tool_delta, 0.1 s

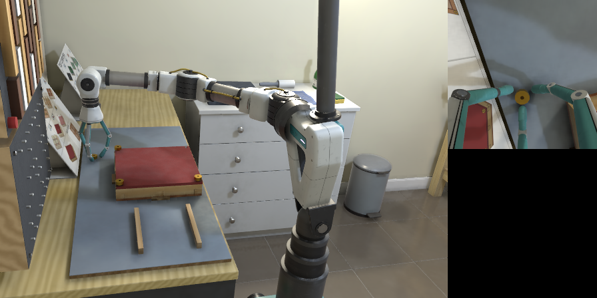R -440 758 1471, 0 100 0, 85 0 -52, 37, tips 0 -25 199, 22 12 199, -22 13 200. Base. Camera 784, 3 43 90, 100 -7 0

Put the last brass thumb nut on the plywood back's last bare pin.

R500500500500500500491t500504500i496498500m504497500
